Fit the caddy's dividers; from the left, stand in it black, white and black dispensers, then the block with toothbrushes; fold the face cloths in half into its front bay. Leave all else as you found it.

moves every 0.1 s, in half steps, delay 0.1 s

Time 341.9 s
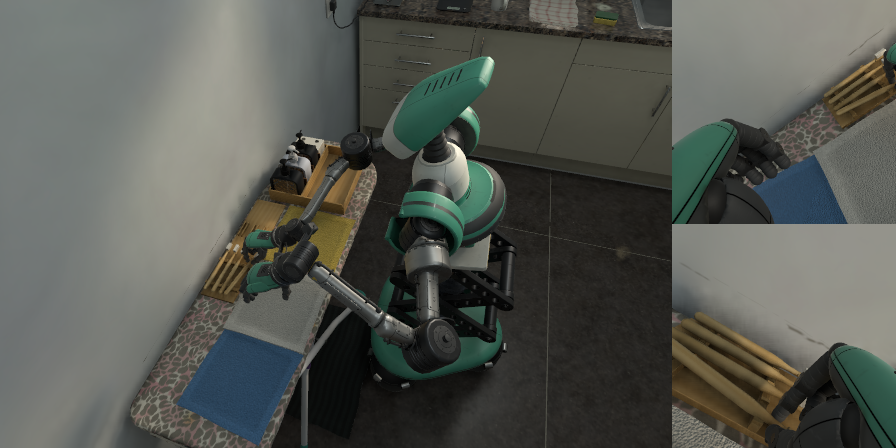C550 R422782452463593493410466529000t515538624i516555625m506543572r491541564l479539558e510728516 L454724385500600500595500470059t515490624i521416625m504416625r488416622l472414609e543717346

Rm500500497r499500497l501500497
Rm500500497
Rm500500497r500500497l500500498
hold
Rm500500497r500501497l500500498
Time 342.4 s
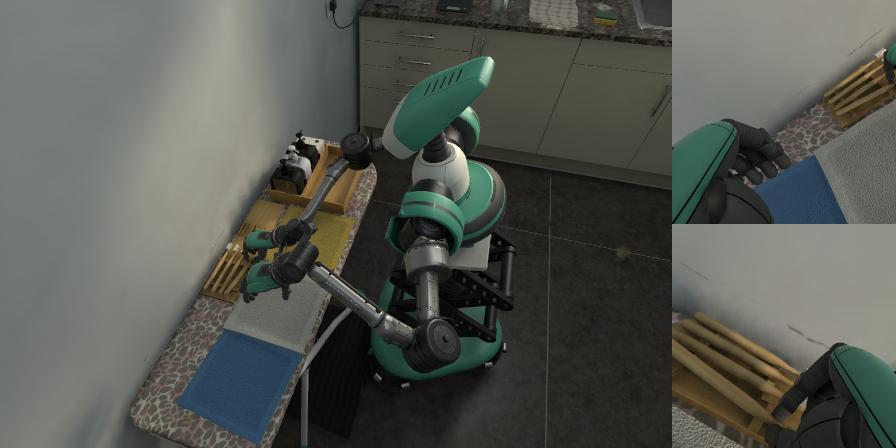C550 R422782452463593493410466529000t515538624i516555625m506544568r490540560l479540554e510728516 L454724385500600500595500470059t515490624i521416625m504416625r488416622l472414609e543717346

hold
R502492499m500500497r500501498l500501498
R502486499
R503476501m500501498r500501498
R503470501t500507498i501492498m500501498l500501499e499494509
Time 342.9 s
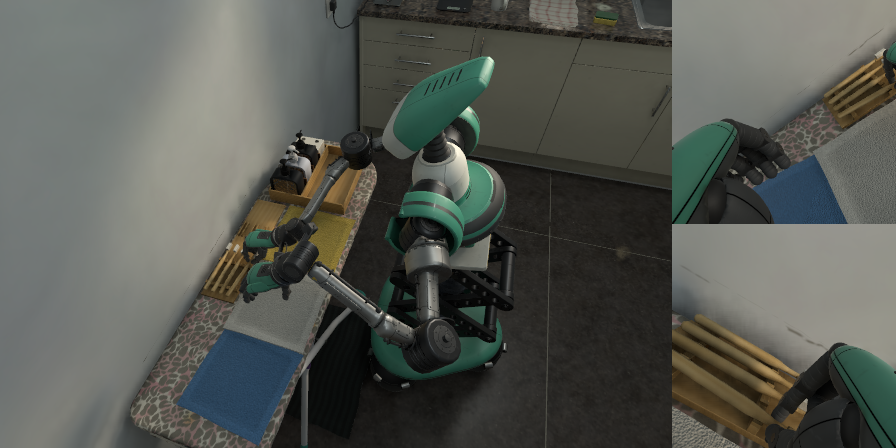C550 R422781451463593493410466528000t515538624i516555625m507544564r490541557l479540552e510727517 L454724385500600500595500470059t515490624i521416625m504416625r488416622l472414609e543717346

R503464501t501504499i501495499m500501499r499501500l500501500
R505466503t501503499i501496499m500500502r499500502l500500501
R507462502t501504499m500499503l501499502
R509464501i500497499m500499503r500499502l501499502
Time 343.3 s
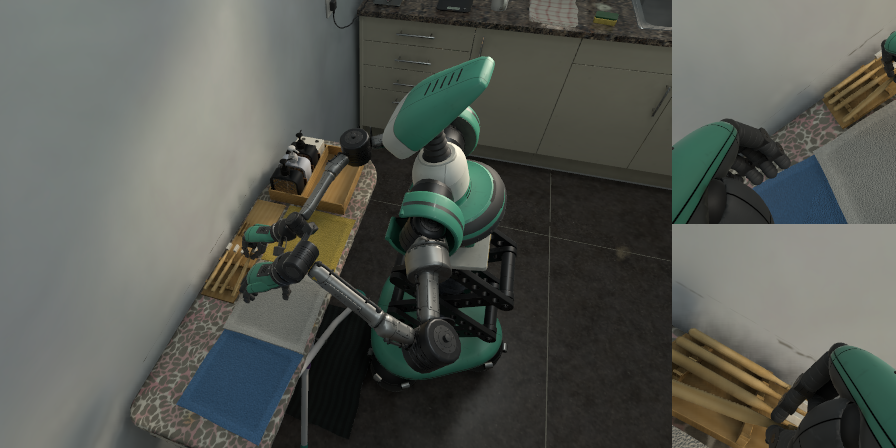C550 R423774452463593493410466529000t515539624i517552625m507545563r490542557l478541552e510725519 L454724385500600500595500470059t515490624i521416625m504416625r488416622l472414609e543717346

R507466502t500503499i500497499
R507470502t500502501i500499501m500500509r500498508l500499507
R505474503r500499507
R504480501t500503501
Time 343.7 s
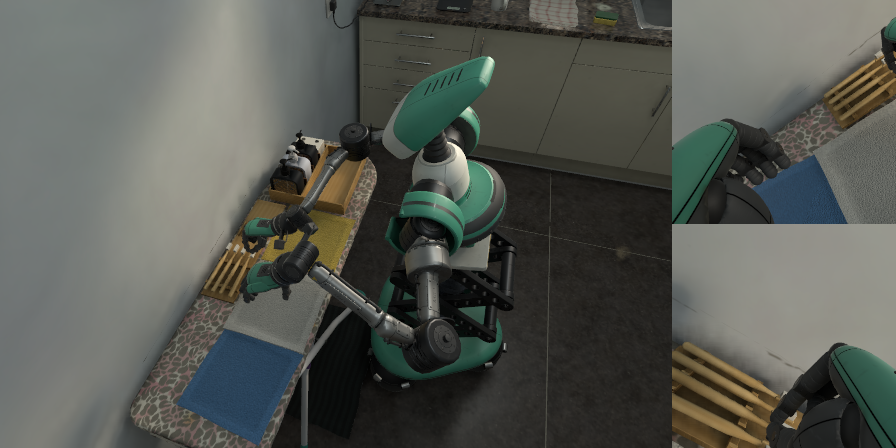C550 R424767452463593493410466529000t515539624i517552625m507544568r490541560l479540555e509722521 L454724385500600500595500470059t515490624i521416625m504416625r488416622l472414609e543717346

Rt500502499i500497499
R500496500t500507497i501491497m500500498r500500499l501500499
R500498500t501505498i501494498m500500497r500500497l501500497
Rm500500497
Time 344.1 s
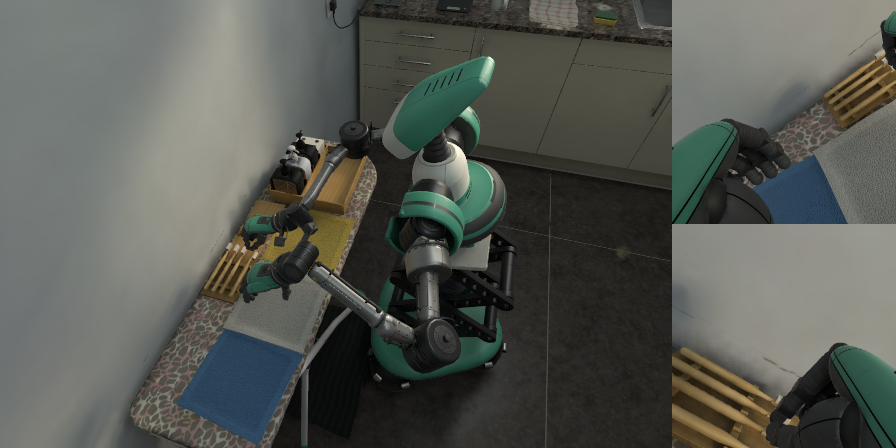C550 R425765452463593493410466529000t515540624i517551625m507544573r490540565l479539559e509721522 L454724385500600500595500470059t515490624i521416625m504416625r488416622l472414609e543717346

Rt501505499m500500497
R501502502t500503499i500497499r500500499
R499508504t500495500i499506501m500500501r500500501l500500501
R501514508t500488500i499514500m500500504r500500502l500500502
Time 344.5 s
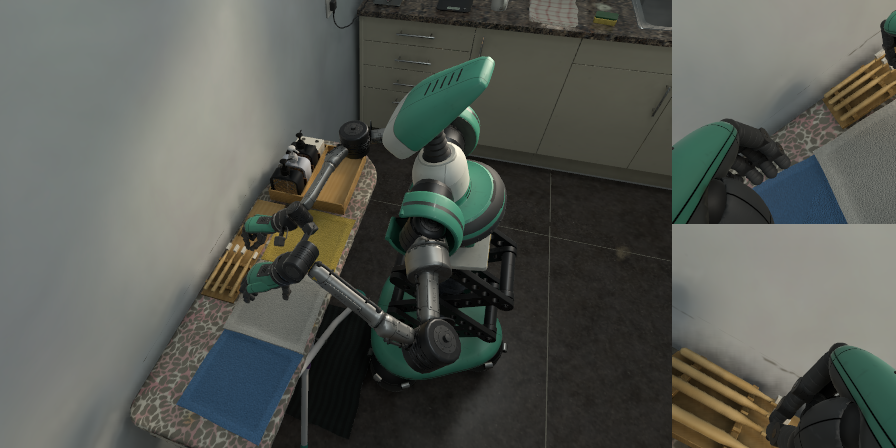C550 R425765452463593493410466529000t515540624i517551625m507544570r490540563l479539557e509721522 L454724385500600500595500470059t515490624i521416625m504416625r488416622l472414609e543717346

R501518510t500488500i498515500
R501520510t500491500r500500502l500500502
R502524512i499505500
R502524512r500500501
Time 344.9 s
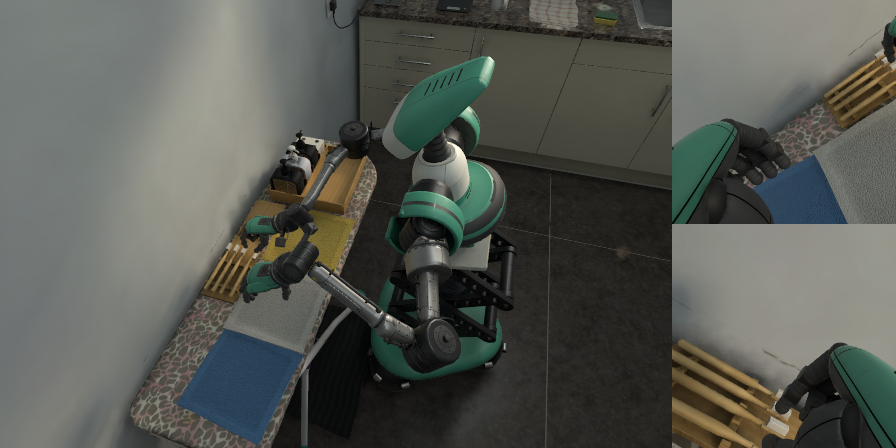C550 R425768454463593493410466529011t515528624i515565626m507544574r490540565l479539559e509722523 L454724385500600500595500470059t515490624i521416625m504416625r488416622l472414609e543717346

R500524513
R500524513
R501526510
R500526506
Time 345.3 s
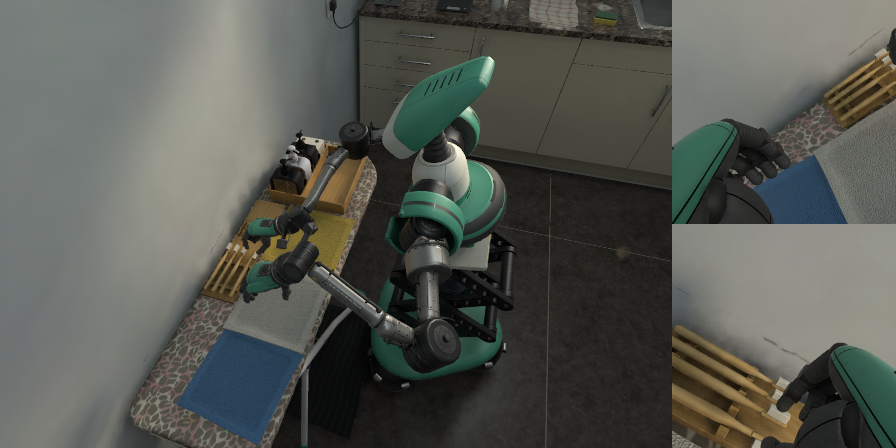C550 R425774457463593493410466529013t515527624i515567626m507544574r490540566l479539560e509725525 L454724385500600500595500470059t515490624i521416625m504416625r488416622l472414609e543717346

R499526504e504524501
R499526503e506530500
R499524503e506528498
R498520501e503520497
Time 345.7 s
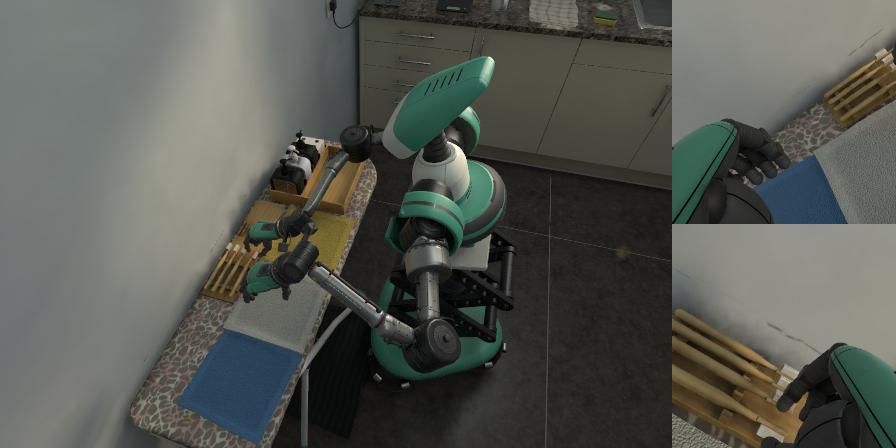C550 R425779457463593493410466528014t515527624i515567626m507544574r490540566l479539560e510729525 L454724385500600500595500470059t515490624i521416625m504416625r488416622l472414609e543717346

R500516500
R500510500
R500502500
hold
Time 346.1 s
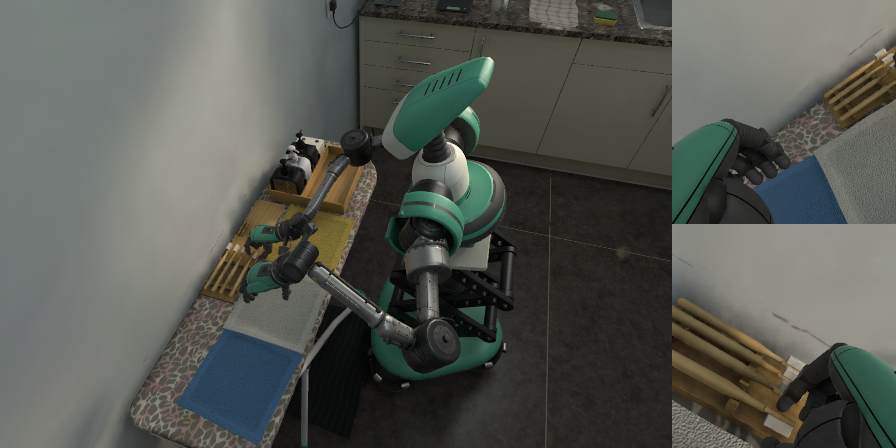C550 R425783458463593493410466528014t515527624i515567626m507544574r490540566l479539560e510732525 L454724385500600500595500470059t515490624i521416625m504416625r488416622l472414609e543718346

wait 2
R500502500
R498504501t500503500i500496500
Rt500505500i501494500
Rt500505500i501494500
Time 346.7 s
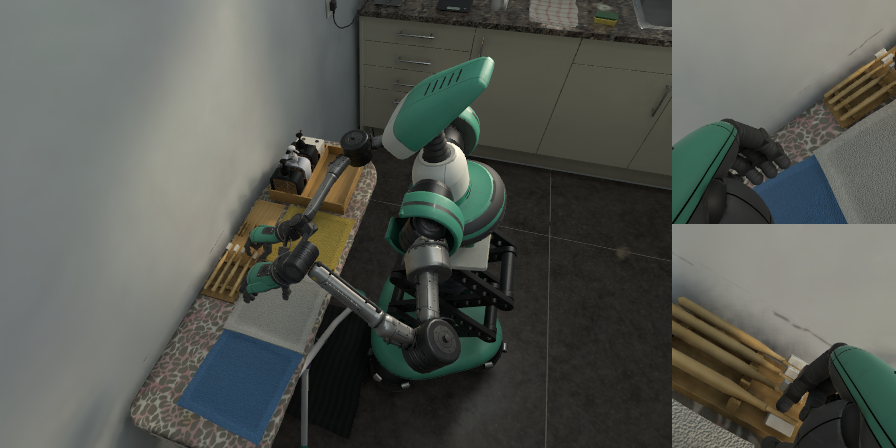C550 R424784458463593493410466528011t515528624i515565626m507544574r490540566l479539560e511732525 L454724385500600500595500470059t515490624i521416625m504416625r488416622l472414609e543718346

Rt500504500i501494500
Rt500499500i500498500
Rt501505499i501493498l500500499
Rt501510497i502489496m500500497r500500497l500500497
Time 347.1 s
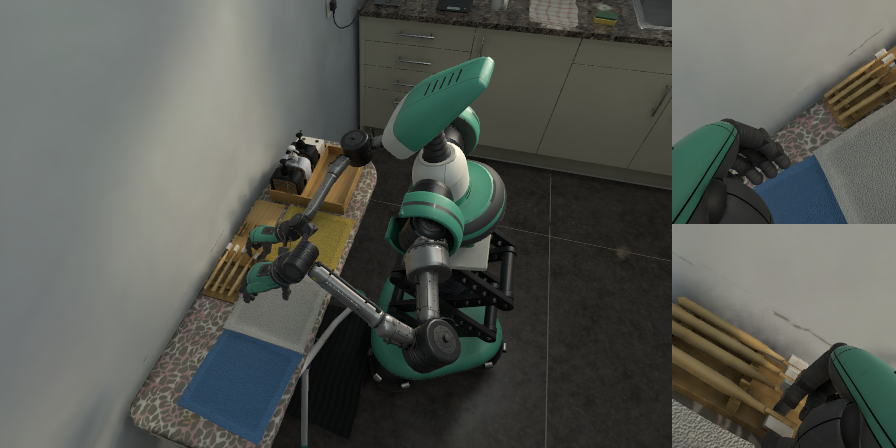C550 R424784458463593493410466528006t515531625i516560626m507544574r490540566l479539560e511732524 L454724385500600500595500470059t515490624i521416625m504416625r488416622l472414609e543718346

Rt501513497i502487496l501500497
Rm500500497r500500497
Rm500500497r500500497l501501498
Rm500500497l501500498
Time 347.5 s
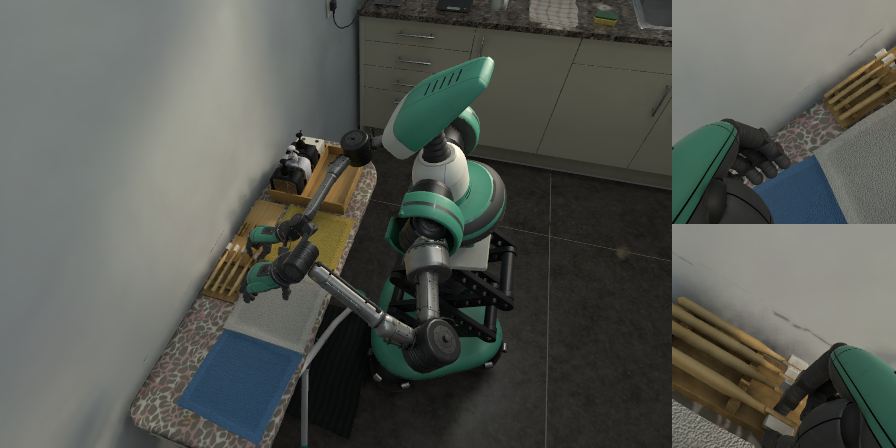C550 R424784458463593493410466528004t515533624i516558626m507544571r490540563l479539557e511732524 L454724385500600500595500470059t515490624i521416625m504416625r488416622l472414609e543718346

Rm500500497r500500497l500500498
Rm500500497r500500497l500500498
hold
Rm500500497r500501497l500501498
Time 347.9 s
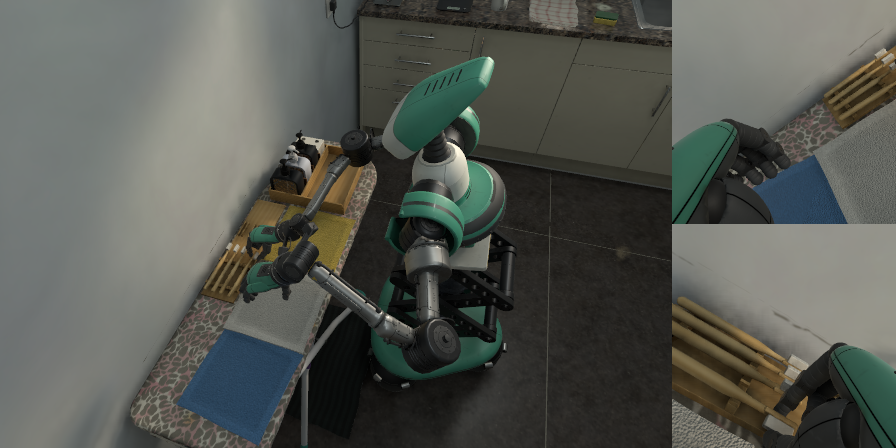C550 R424784458463593493410466528004t515533624i516558626m507544566r490540558l479540553e511732524 L454724385500600500595500470059t515490624i521416625m504416625r488416622l472414609e543718346

hold
R500494500m500500497l500501498
R502488499
R502480499m500501498r500501499l500501499
R501476497
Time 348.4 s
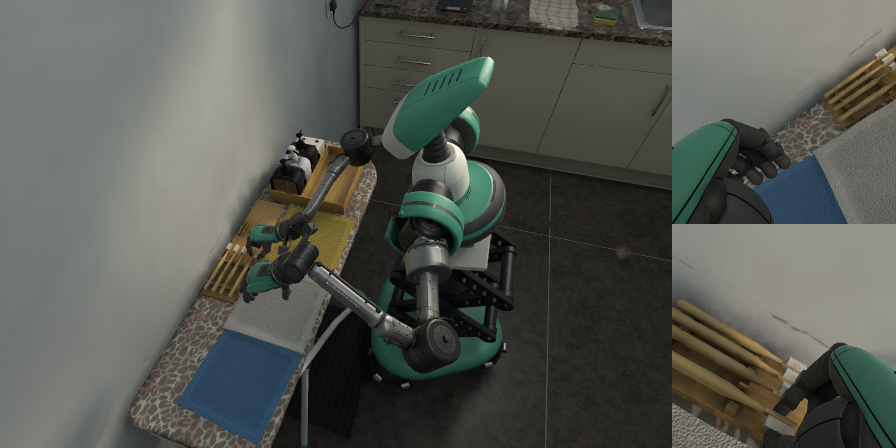C550 R425782457463593493410466528004t515533624i516558626m507544564r490541557l478541552e510731525 L454724385500600500595500470059t515490624i521416625m504416625r488416622l472414609e543718346

R501474496
R503472495r499502499
R503470495
R503470495
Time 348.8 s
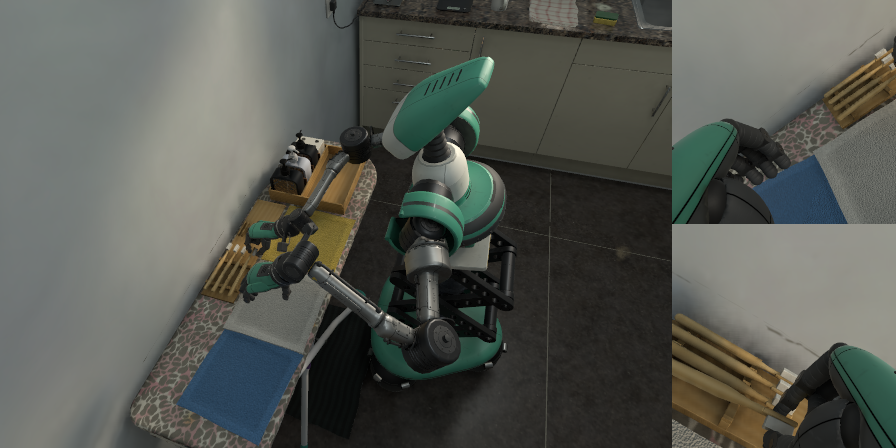C550 R425776457463593493410466528004t515533624i516558626m507545563r490543556l478542551e510729525 L454724385500600500595500470059t515490624i521416625m504416625r488416622l472414609e543718346

R504474492
R503476495
R503480495
R501484497
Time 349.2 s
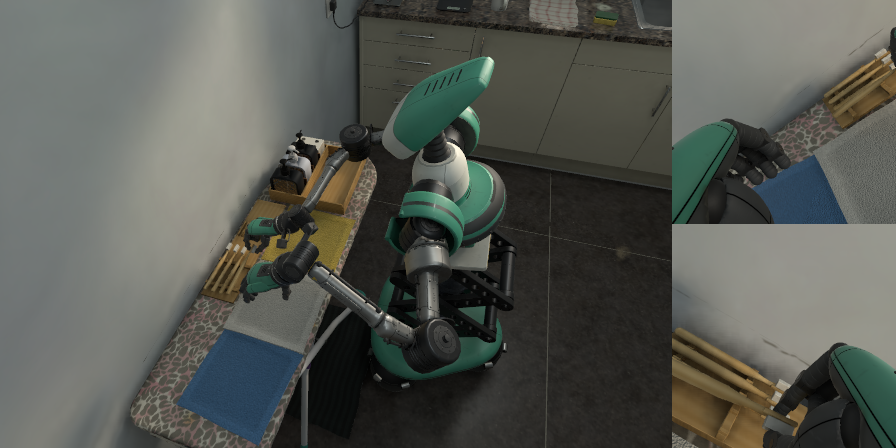C550 R425771456463593494410466528004t515533624i516558626m507545563r490543556l478542551e509726525 L454724385500600500595500470059t515490624i521416625m504416625r488416622l472414609e543718346

hold
R500496500
hold
hold
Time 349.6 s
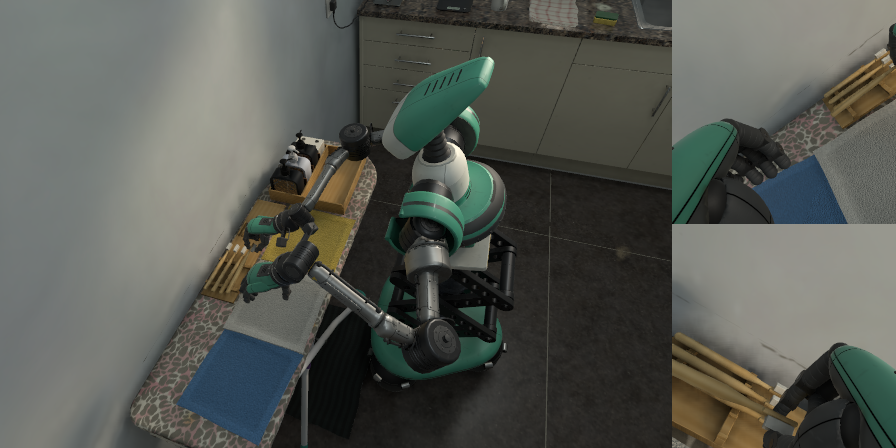C550 R425770455463593493410466528004t515533624i516558626m507545563r490543556l478542551e509725525 L454724385500600500595500470059t515490624i521416625m504416625r488416622l472414609e543718346

R506486506506500498500
R513472515511500496500
R522456522517502494500
R528446527522502491500
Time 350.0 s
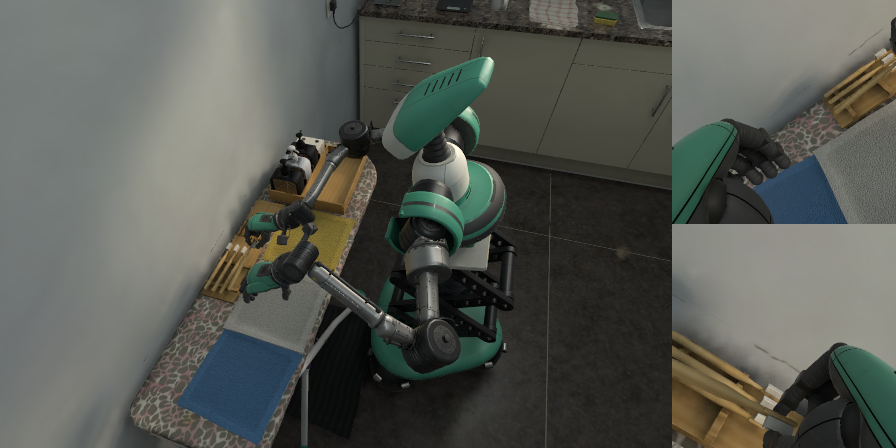C550 R427766457464593498410466527004t515533624i516558626m507545563r490543556l478542551e509723526 L454724385500600501595500470059t515490624i521416625m504416625r488416622l472414609e543718346

R529436530528502489500
R530432534530502490500e501458508
R533432535530502490500
R533432537530502488500e503442508
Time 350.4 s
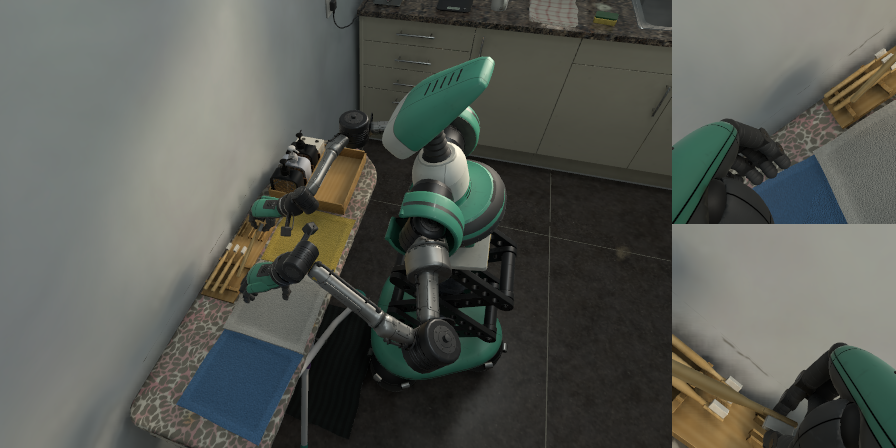C550 R434751465472594519408468521004t515533624i516558626m507545563r490543556l478542551e509713528 L454724385500600501595500470059t515490624i521416625m504416625r488416622l472414609e543717346

R535440541532502487500e504434507
R536446545532502487500e508440512
R538450551532502487500
R539456554530502488500
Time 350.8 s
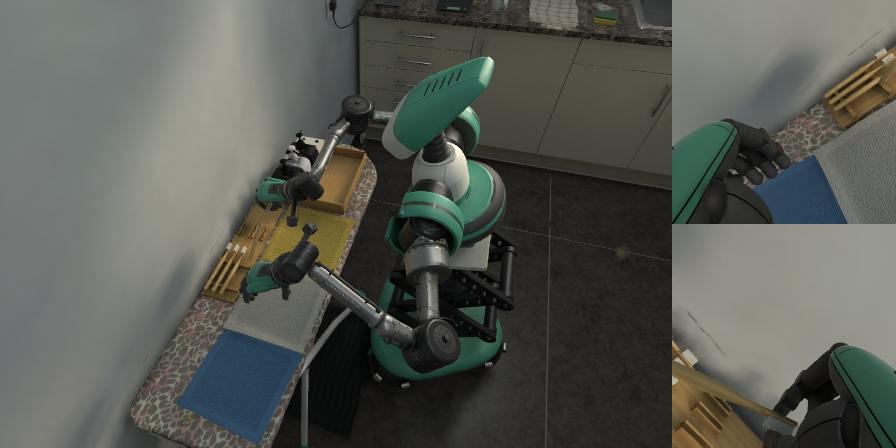C550 R442740475480590539405472515004t515533624i516558626m507545563r490543556l478542551e510701531 L454724385500600501595500470059t515490624i521416625m504416625r488416622l472414609e543717346

R538464557530502488500t503512497
R538468559532502487500
R539472561532502487500
R539472561532502489500e518450522
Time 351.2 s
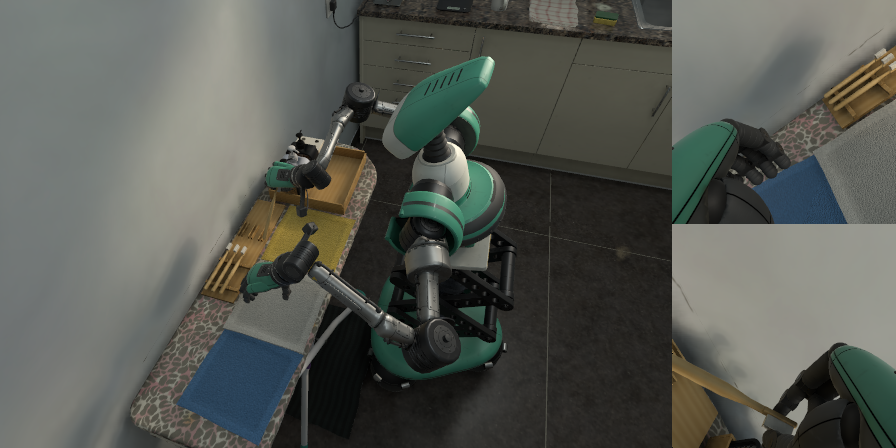C550 R449733486486582556404476511004t516533625i516558626m507545563r489543556l478542551e512695535 L454724385500600501595500470059t515490624i521416625m504416625r488416622l472414609e543717346

R539470561532502489500e530430520
R540470563532504487500t501511496e537422515
R541472560530504488500e539426510
R539474561530502488500e542430507
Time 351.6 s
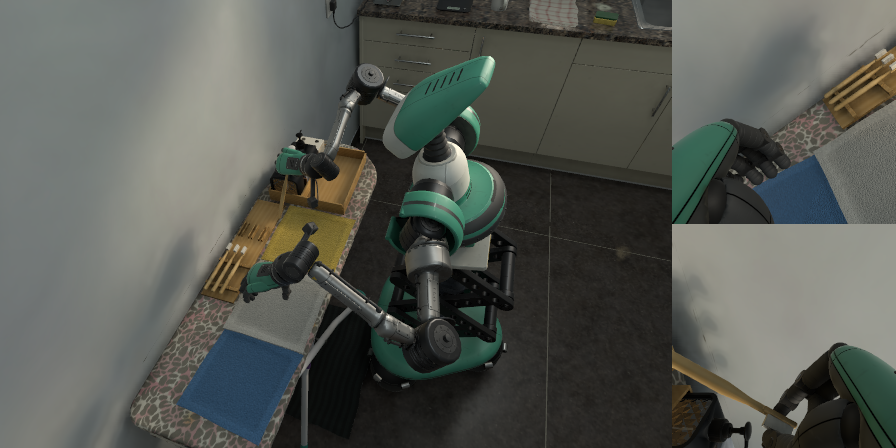C550 R459726501493566574402482507004t516533624i516558626m507545563r489543556l478542551e519679540 L454724385500600500595500470059t515490624i521416625m504416625r488416622l472414609e543717346

R538474563532502487500e546432504
R537476566530504488500e543446509
R535482568526502489500
R532486572520502491500
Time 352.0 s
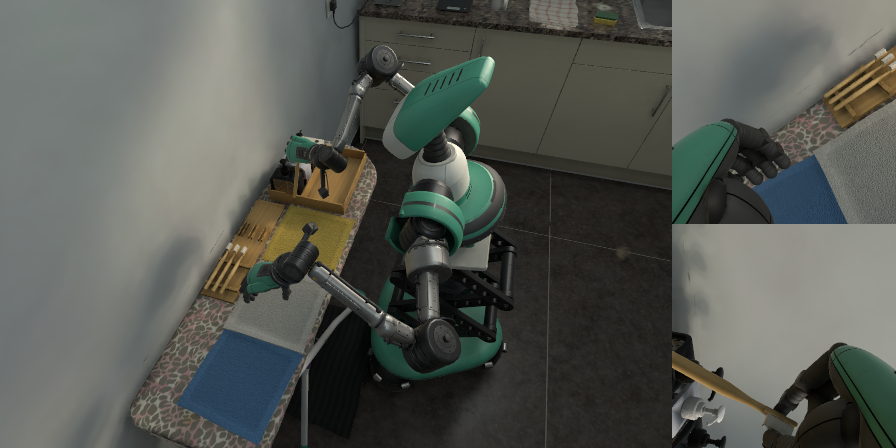C550 R466721514499552586401488505004t516533624i516558626m507545563r489543556l478542551e526669541 L454724385500600501595500470059t515490624i521416625m504416625r488416622l472414609e543717346

R529490575517502494500
R528494577515502495500
R526498580515502495500
R524498580515502495500
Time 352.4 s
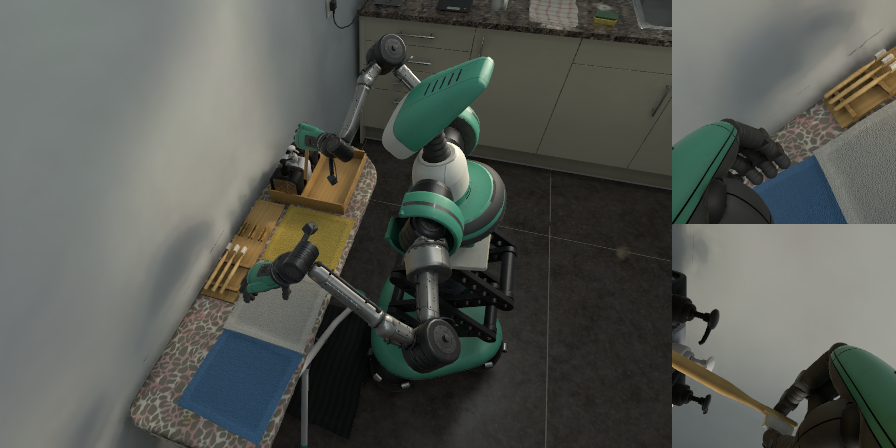C550 R472719530501541591400492505004t516533624i516558626m507545563r489543556l478542551e533666550 L454724385500600501595500470059t515490624i521416625m504416625r488416622l472414609e543718346

R524500580515502493500
R525498582515502493500
R523498581517500494500e537508553
R516500579515500495500
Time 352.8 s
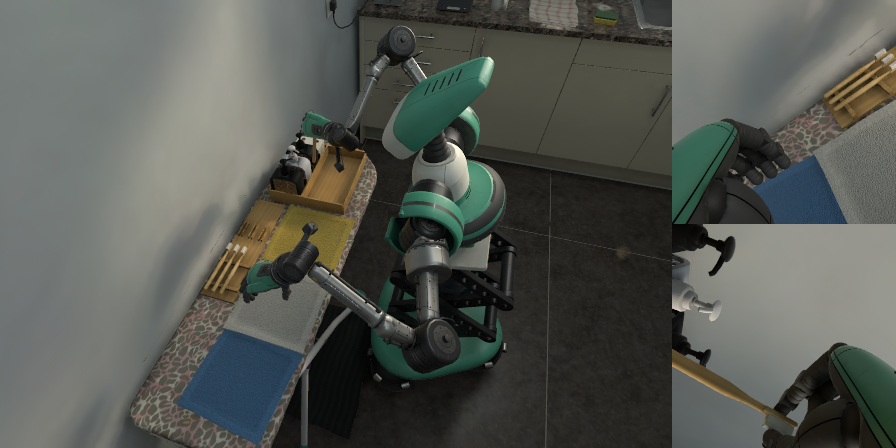C550 R478719547503530595400496505004t516533624i516558626m507545563r489543556l478542551e542665560 L454724385500600501595500470059t515490624i521416625m504416625r488416622l472414609e543718346

R505502578511502496500
R494502578509502497500
R483500577506500498500e529532549
R472502575e525538551
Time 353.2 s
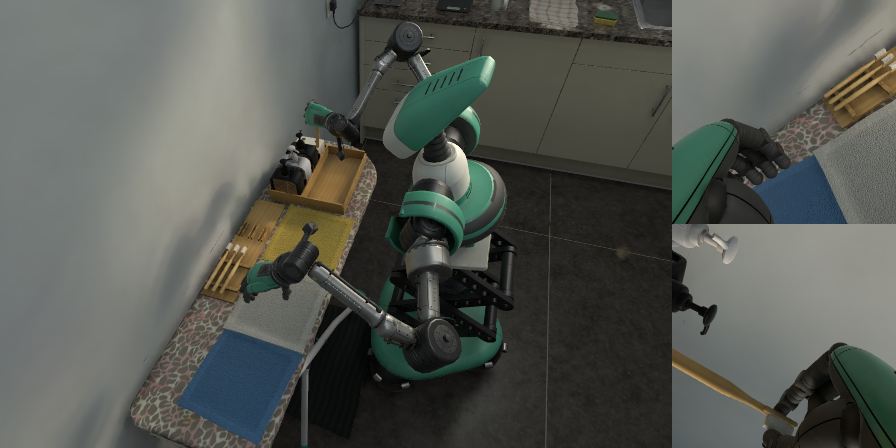C550 R478719563505522597400498505004t516533624i516558626m507545563r490543556l478542551e549667570 L454724385500600501595500470059t515490624i521416625m504416625r488416622l472414609e544717346

R461506574e516532535
R452506566e505522522
R451510556e495534523
R453510549e492534520
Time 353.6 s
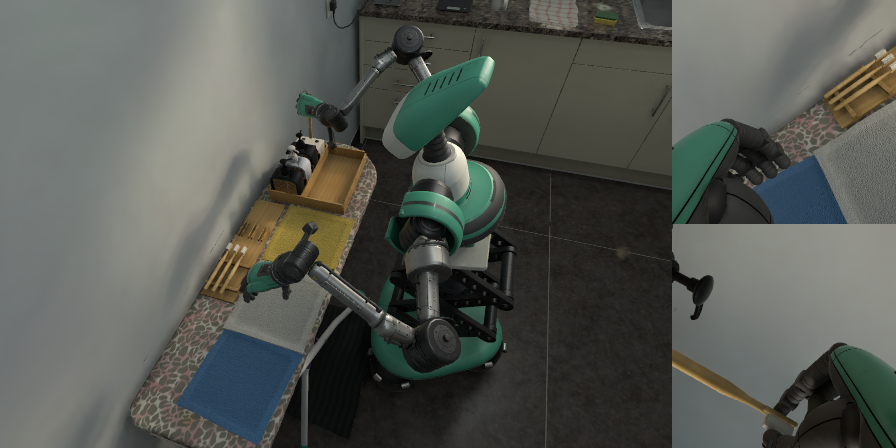C550 R469720580505522597400499506004t516533624i516558626m507545563r489543556l478542551e552675579 L454724385500600501595500470059t515490624i521416625m504416625r488416622l472414609e543717346

R459512537
R465510522
R479506507
hold
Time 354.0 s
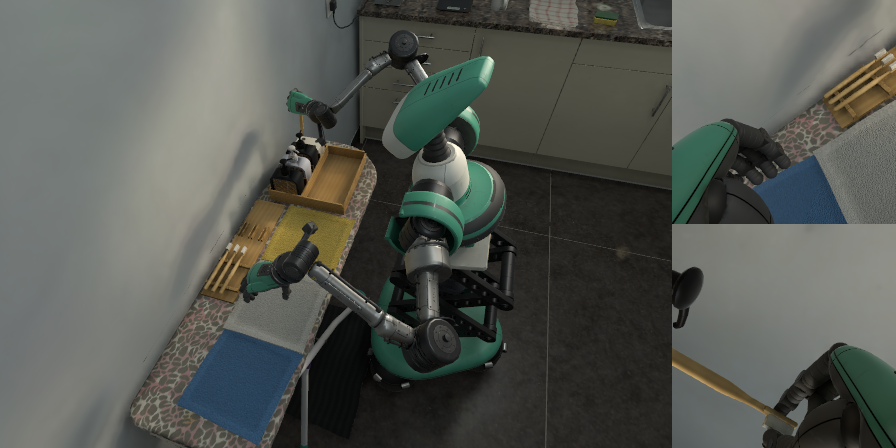C550 R462723585505522597400499505004t516533624i516558626m507545563r489543556l478542551e550678580 L454724385500600500595500470059t515490624i521416625m504416625r488416622l472414609e543717346

Rt500510497
hold
hold
hold
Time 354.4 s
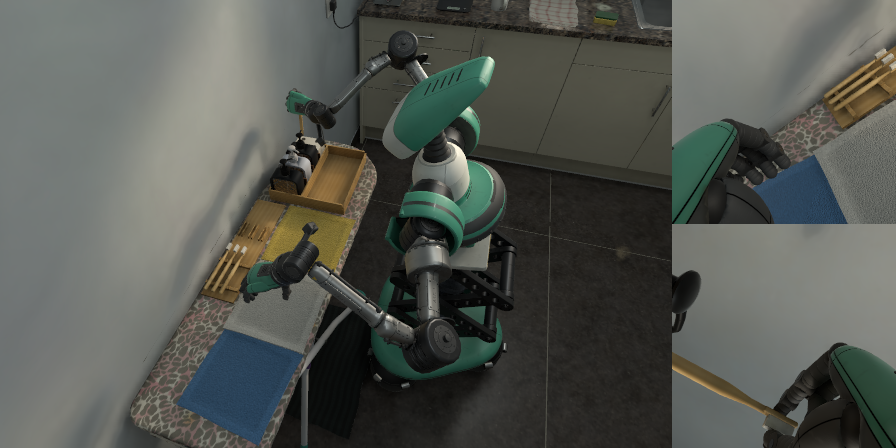C550 R462723585504522597400499505004t515533624i516558626m507545563r489543556l478542551e549678580 L454724385500600500595500470059t515490624i521416625m504416625r488416622l472414609e543717346

hold
R499500498
hold
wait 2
R501506504
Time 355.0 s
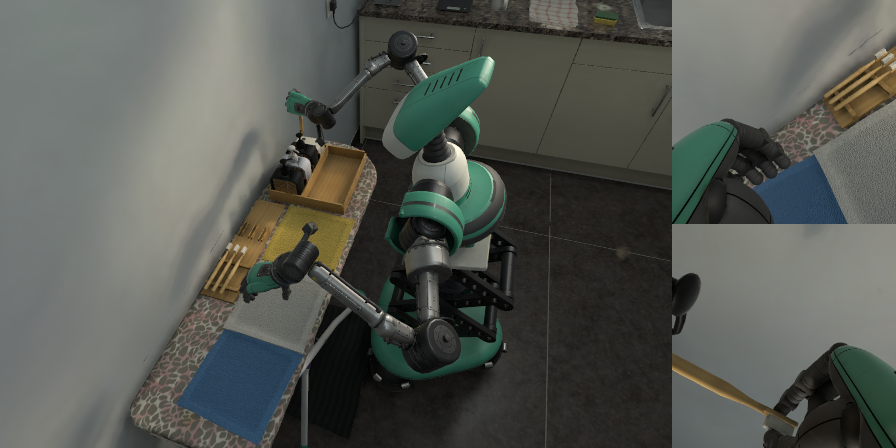C550 R461723585504522597400498505004t515533624i516558626m507545563r489543556l478542551e549678579 L454724385500600500595500470059t515490624i521416625m504416625r488416622l472414609e543717346

R502512506
R501516508
R500514506
R501514504
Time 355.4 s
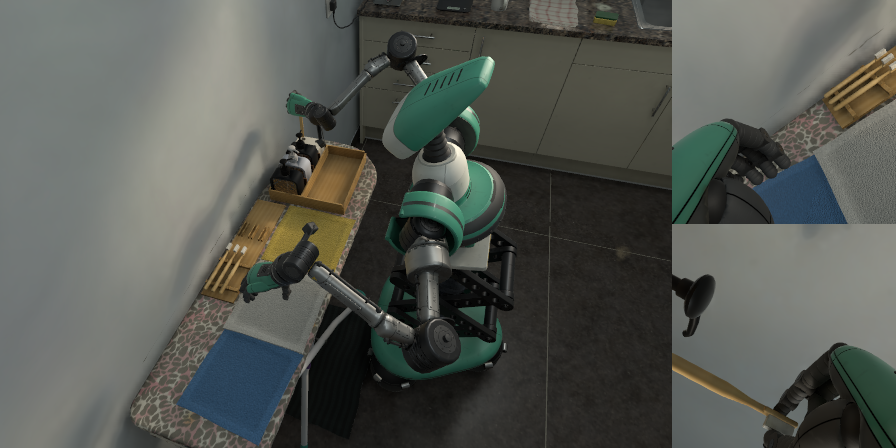C550 R461725586505522597400499505004t515533624i516558626m507545563r489543556l478542551e549679580 L454724385500600500595500470059t515490624i521416625m504416625r488416622l472414609e543717346

R501514502
hold
hold
hold
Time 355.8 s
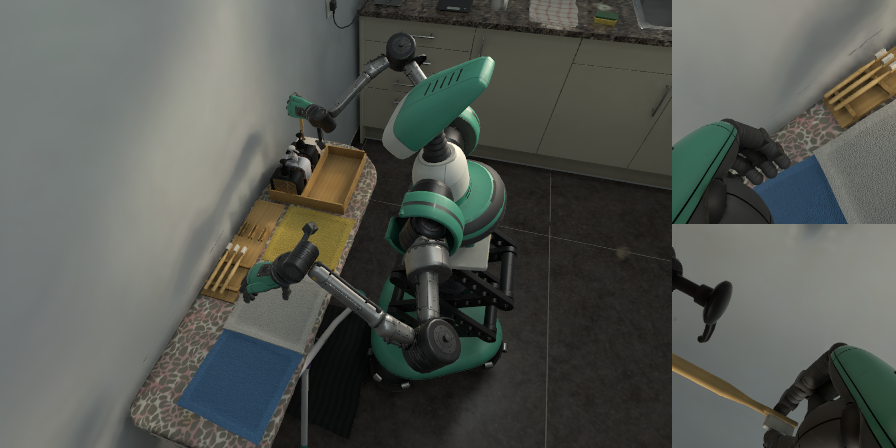C550 R461728587504522597400498505004t515533624i516558626m507545563r489543556l478542551e548680580 L454724385500600500595500470059t515490624i521416625m504416625r488416622l472414609e543717346

R502506499
R500510500
R500516500
R500520500
R500524500
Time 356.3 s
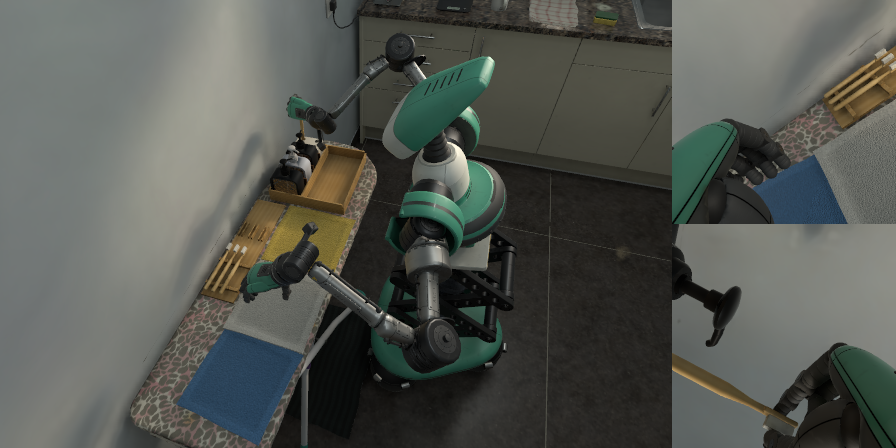C550 R461730587505522597400499505004t515533624i516558626m507545563r489543556l478542551e547681580 L454724385500600500595500470059t515490624i521416625m504416625r488416622l472414609e543717346

R500524500
R500526500
R502526499
R500524500
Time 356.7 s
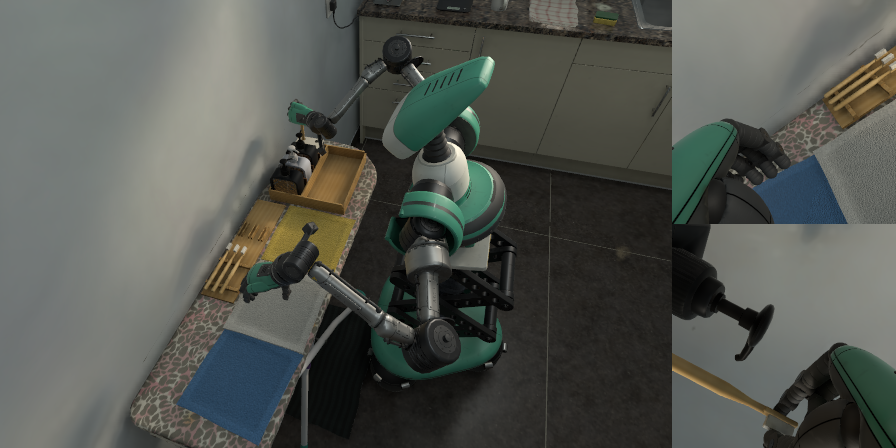C550 R461735587505522597400499505004t515533624i516558626m507545563r489543556l478542551e545683580 L454724385500600500595500470059t515490624i521416625m504416625r488416622l472414609e543717346

R500522500
R500516500t502510497i502488495
R500512500
hold
